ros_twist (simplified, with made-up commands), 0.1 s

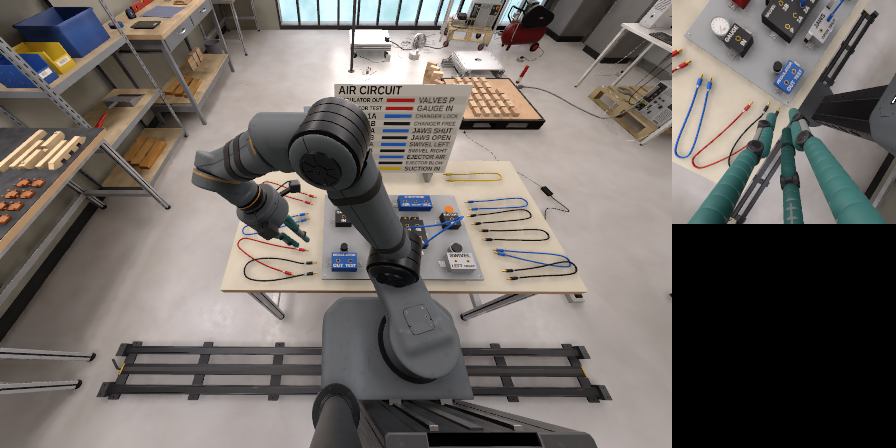R 325 273 251, 6 -36 -93, -23 -91 34, 24. Base. Head 0 57. Camera 10 168 816, 54 0 -84, 0 -100 0

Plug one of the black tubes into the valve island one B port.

twist: {linear: {x: 0.005, y: -0.003, z: -0.028}, angular: {x: -0.26, y: 0.24, z: 0.59}}
gripper: {position: 0.024}
cmd_vel: {linear: {x: 0.000, y: 0.000}, angular: {z: 0.00}}
head: {pan: 0.00, tilt: 0.00}
